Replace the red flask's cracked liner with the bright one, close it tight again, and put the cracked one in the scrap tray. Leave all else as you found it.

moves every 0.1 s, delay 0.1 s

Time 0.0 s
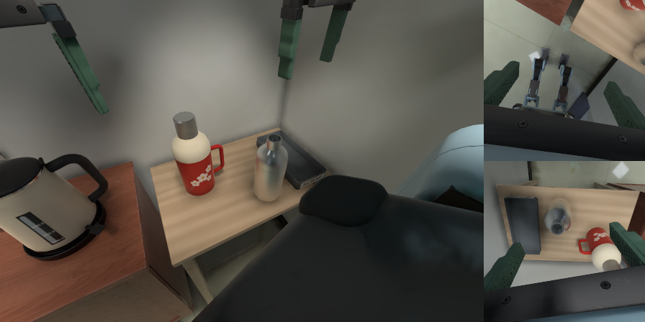C544 R528529335500600500427500432110e600493311 L450529290500600500573500568110e415495224

hold
B502502496
B507506484
B514512469
B521517455
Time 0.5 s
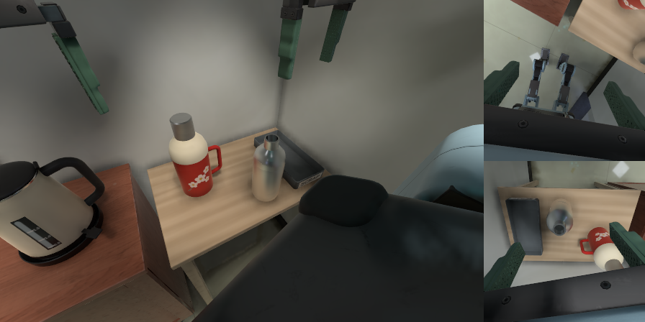C544 R528529335500600500427500432110e599493312 L450529290500600500573500568110e416495223

B527522443
B530524435
B532526431
B533526430
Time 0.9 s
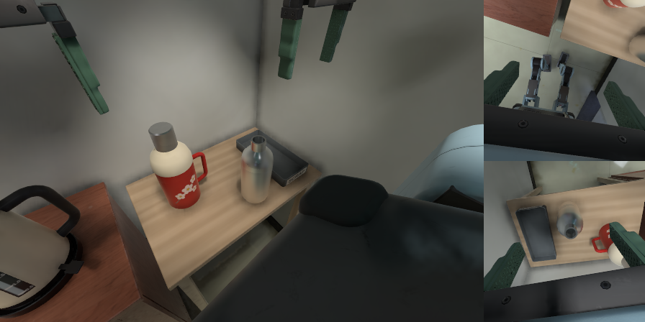C544 R528529335500600500427500432110e599493313 L450529290500600500573500568110e418495221

B532525433
B528522440
B523519449
B517514462
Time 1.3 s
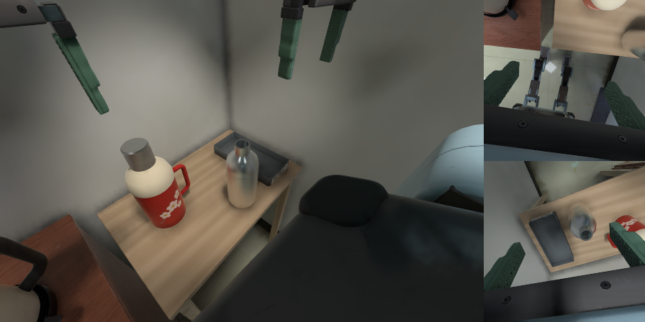C544 R529529335500600500427500432110e600493313 L450529290500600500573500568110e418495222

B510508477
B504503491
hold
hold
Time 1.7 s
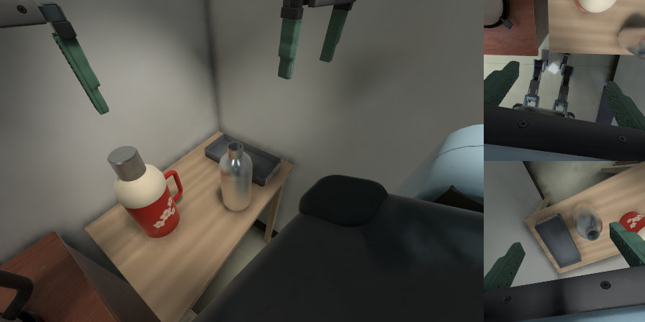C544 R528529335500600500427500432110e600493311 L450529290500600500573500568110e416495224

hold
hold
hold
hold
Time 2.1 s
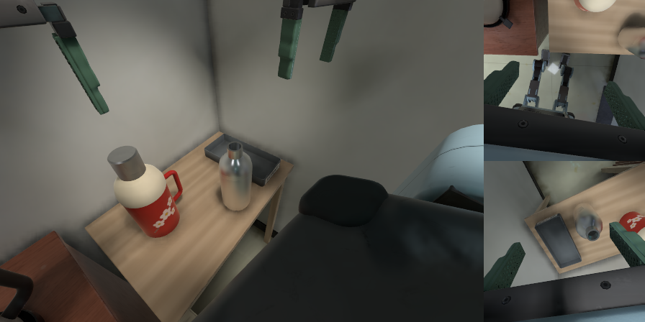C544 R528529335500600500427500432110e600493311 L450529290500600500573500568110e416495224

hold
B501497499
B503491497
B506485496
B507483495
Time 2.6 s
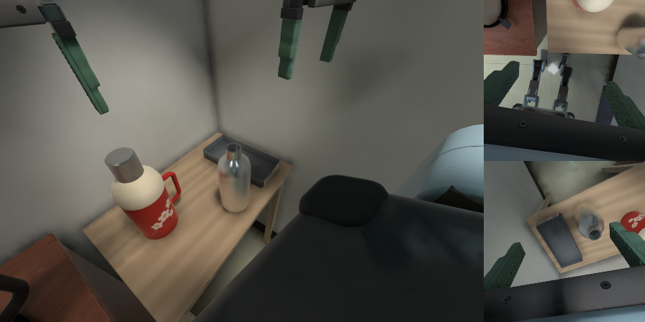C544 R528529335500600500427500432110e599493311 L450529290500600501573500568110e415495224

B505487496
hold
hold
hold
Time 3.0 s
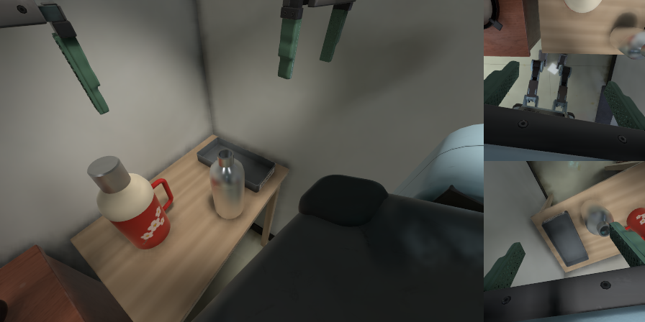C544 R528530335500600499427499432110e599493311 L450529290500600500573500568110e415495224

hold
hold
hold
hold
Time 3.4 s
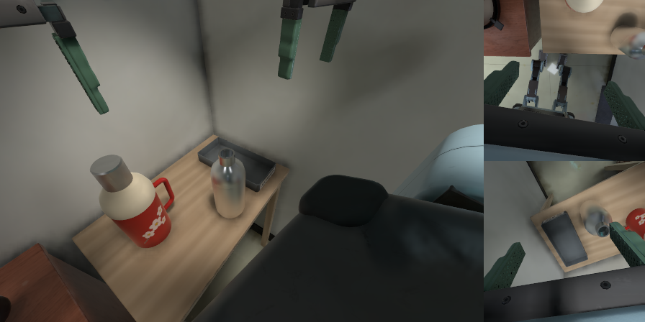C544 R528530335500600500427500432110e599493311 L450529290500600500573500568110e415495224

hold
hold
hold
R494504502498504501497 L496506507500501500500
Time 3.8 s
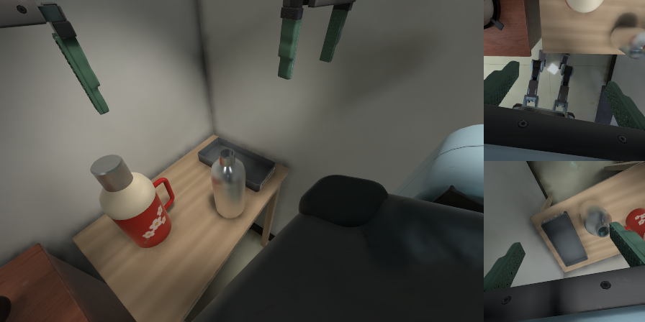C544 R528529335500600500427500432110e600493311 L450529290500600500573500568110e415495224

R486508503497508502490 L491513514500503500500
R476514505494514503500 L485522522500505500500
R468519507492520504491 L481529529500506500497
R460523509490524505500 L479531533500506500500
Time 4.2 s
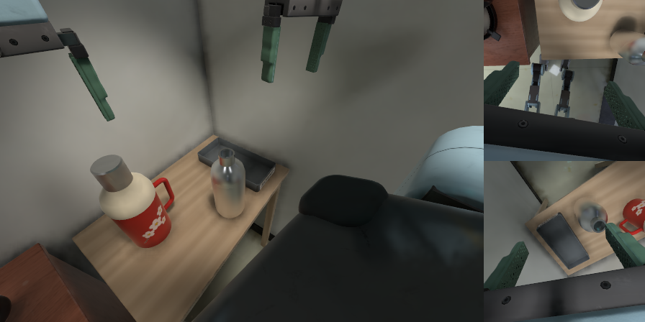C544 R521534336496600493417493445093e596492313 L445536298500600500577500564110e415499228

R454526511488527506490e471504522 L479531533500506500495
R450527511488529506500e472515529 L479532533500507500500
R450528512487530506492e474519529 L479533533500507500500
R451527511486529505500e473521528 L481535529501506501500
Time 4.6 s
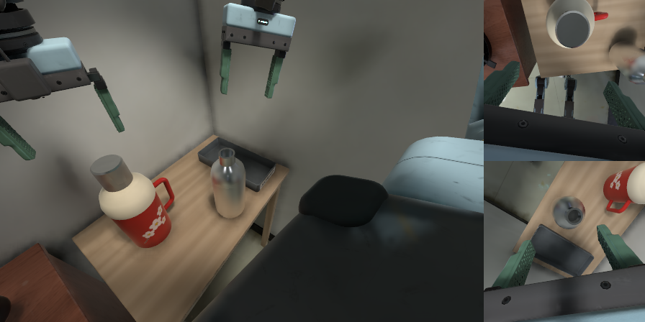C544 R501545340483596480403480486074e583493322 L436550312501600499583500556105e417509237

R451526511485528504492e472525528 L485535523501505501500
R451527510483527502500e469530527 L491531514
R451527510481526501492e465533526 L497524506
R451527510480526500500e466535523 L499513501
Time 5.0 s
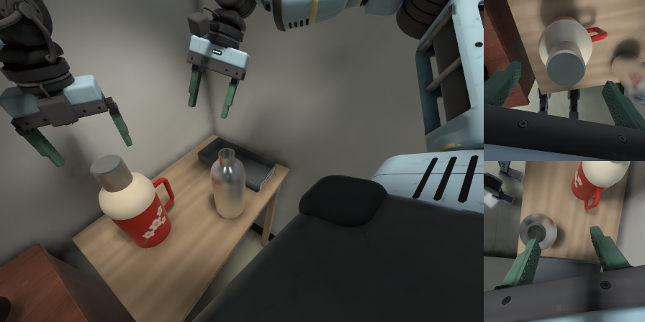C544 R479557345469589467407480532058e570503333 L431564320500600499586500551105e421519245

R451526511481526500494e468536519
R455528509482523500500e471539516 L500500500
R461532507485520500500e477541513
R471540502490514501500e484540511
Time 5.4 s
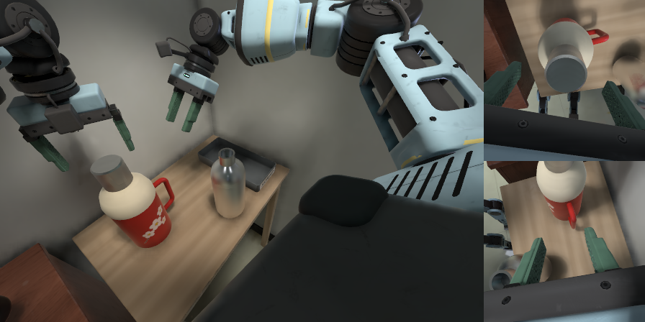C544 R459569349456578456425495566051e555519342 L430566321500600500586500551105e420520245

R480549498495507501496e489534507
R487552495498503501500e490527504
R490555492e489526503 L500501499
R491552492e489526502
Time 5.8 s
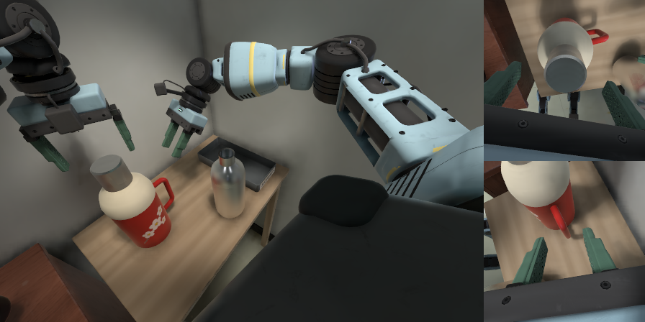C544 R451591348451575455433501574047e549534346 L430566321500600500586500551105e420520245

R493552493
R494542494
R496529496
R498515498
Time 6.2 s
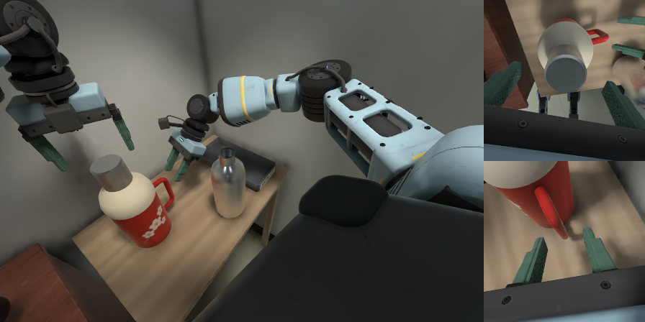C544 R448610345451575455433500574047e544544346 L430566320500600500586500551105e420520244

R499505499
hold
hold
R498500494500500500497 L502508499
R496501489500500500491 L503517498500500500486
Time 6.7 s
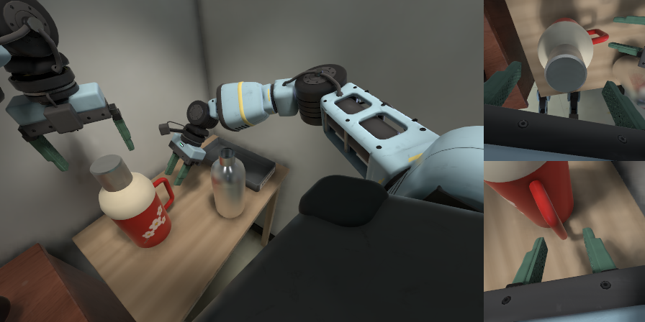C544 R447613345451575455433500574047e543546346 L430566321500600500586500551105e420520245

R493506488 L502524498
R491511491500500500495 L502526498500500500473
R491514492 L501523499e495508499
R493512493 L500518500e498505501
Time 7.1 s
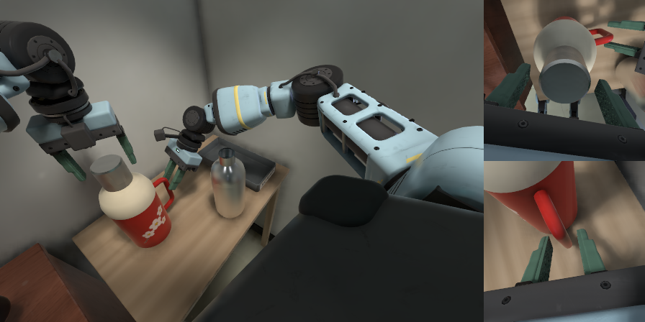C544 R444615340451575455433500574033e541547345 L432575320500600500586500551077e417524244

R496506496 L500510500
hold
hold
R500501500500500500467 L500500500500500500480
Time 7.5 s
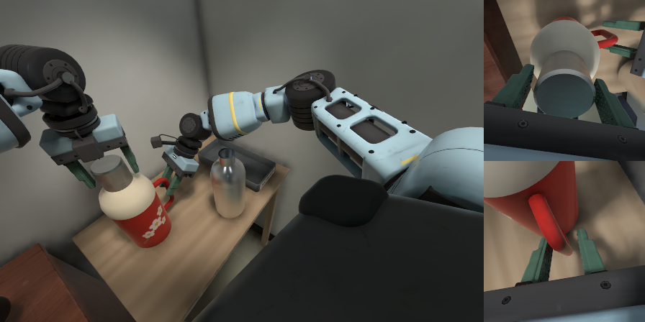C544 R442619339451575455433500574033e538549345 L432580320500600500586500551076e416526244

hold
hold
hold
hold
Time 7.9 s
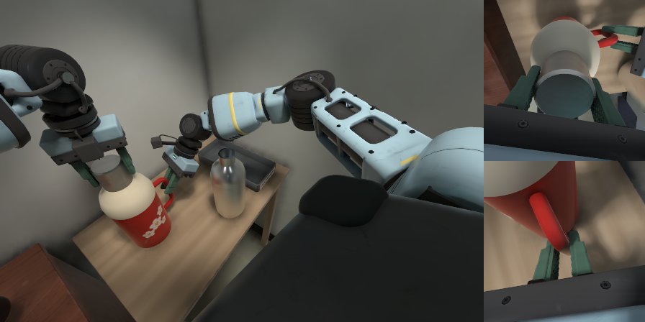C544 R442619339451575455433500574015e538549345 L432580320500600500586500551060e416526244

hold
L500492500
L500481500
L501467500
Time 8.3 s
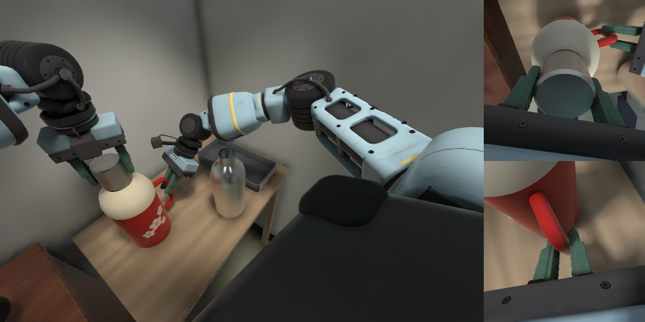C544 R442619338451575455433500574014e538549345 L432578320500600500586500551060e416525244

L505459498500498500500
L520469492500491500500
L537485486500483500500
L546497482500479500500
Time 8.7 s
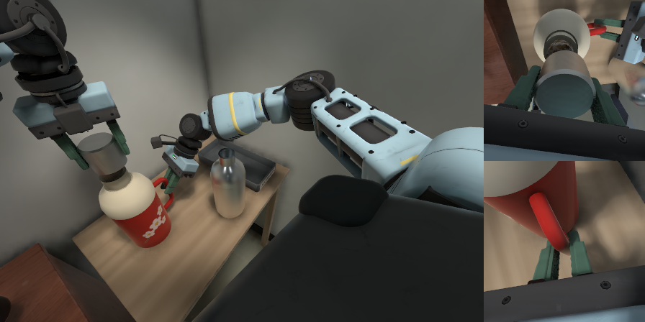C544 R442619339451575455433500574014e538549345 L438564317500600500581500559060e419518243

L549502481500478499500e504486496
L550505481500477499500e509486500
L549508481500477500500e511489502
L545517482500479500500e511495505
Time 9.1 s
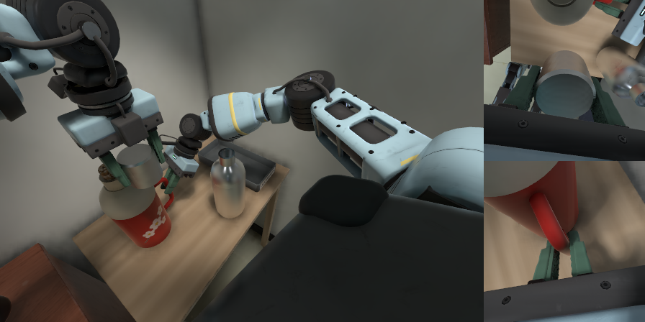C544 R442619339451575455433500574014e538549345 L459566309499600500557500582060e421512242

L540528485500482499500e510501507
L530540489500486499500e507509509
L520547492500491499500e505514510
L510551495500495499500
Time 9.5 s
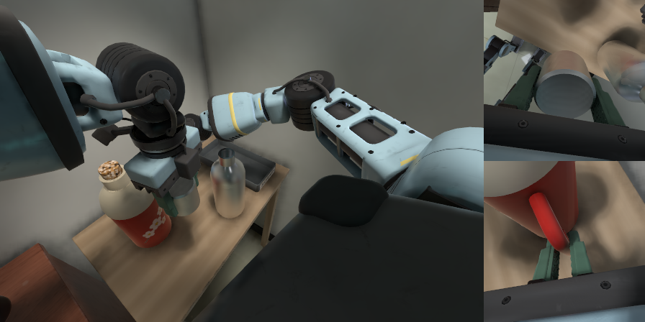C544 R442619339451575455433500574014e538549345 L475580303500600500535500594060e425512244

L504552498
L501553500
L500554500500500500500
L500553500
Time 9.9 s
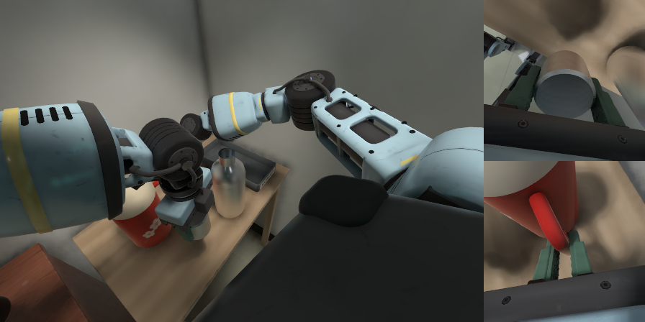C544 R442619338451575455433500574014e538549345 L477603302500600500532500595060e425522249

L500552500e506526509
L500552500
L500550500
L500539499e502530504
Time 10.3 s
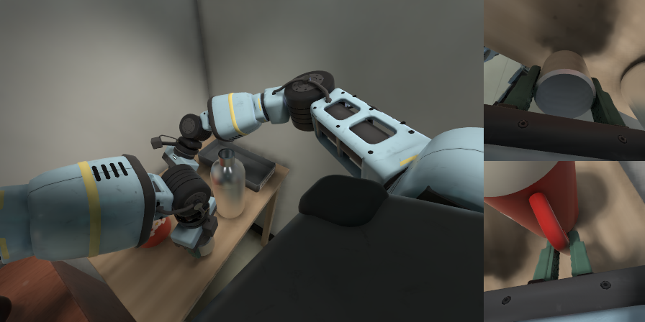C544 R442619339451575455433500574014e538549345 L476627302500600500532500595060e427535253

L500527500e499527501
L500518500e499519500
L500513500500500500517
L500508500
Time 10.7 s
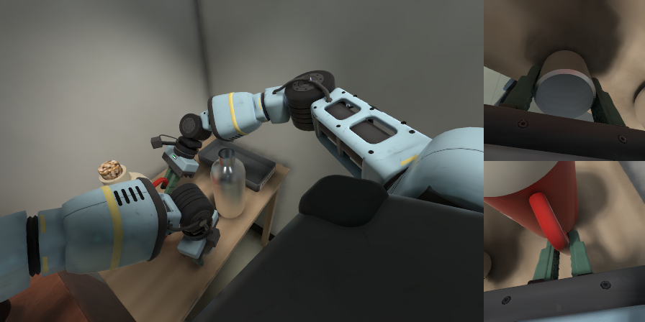C544 R442619339451575455433500574014e538549345 L477638302500600500532500595061e428547254

hold
hold
L500500500
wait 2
L500489500
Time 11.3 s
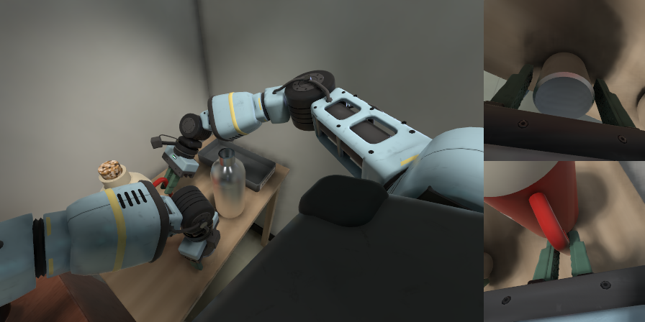C544 R442619339451575455433501574014e538549345 L476639302500600500532500595077e428548254

L500476500
L500463500
L500454500500500500503
L500449500
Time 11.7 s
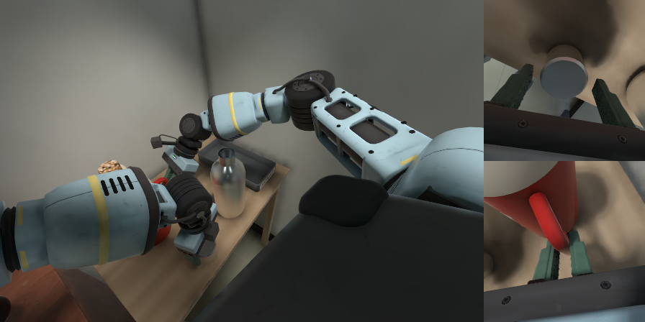C544 R442619339451575455433501574014e538549345 L477627302500600500532500595077e427542253

L500449500
L500449500e497470493
L500448500e500470493
L500448500e500472492
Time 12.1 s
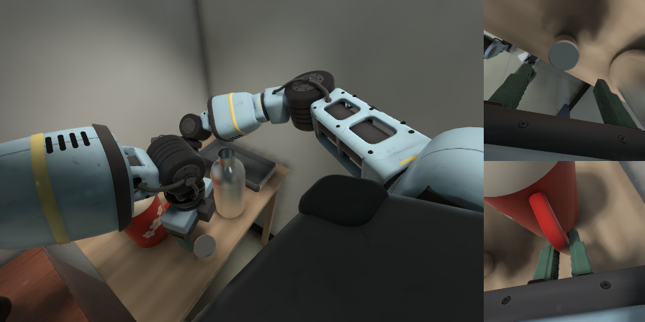C544 R442620339451575455433500574014e538549345 L476605303500600500532500595080e424530250

L499450500e500476492
L495450503500502500500e500476491
L491452504500504500503
L481457508500509500500
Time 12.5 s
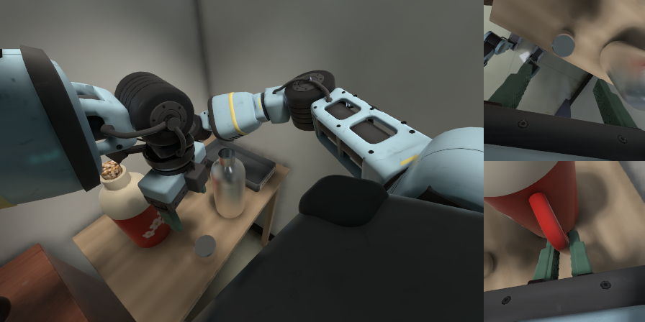C544 R442619339451575455433501574014e538549345 L475582303500600500534500594080e424518246

L470465512500514500500
L461479515500517500500
L455491517500520500500
L452498518500522500500
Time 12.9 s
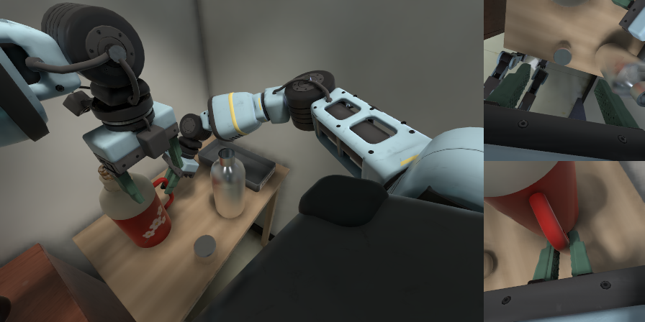C544 R442619339451575455433501574014e538549345 L461569308500600500554499584083e421514243

L451500518500522501500
L453502518500522501500
L456502517500521501500
L466501514500516500500
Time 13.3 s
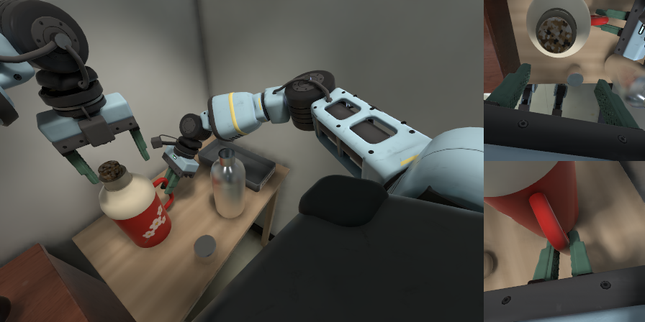C544 R442619339451575455433501574014e538549345 L440569316500600500578500562083e417520243

L478501509500511500500
L489500505
hold
L500500500
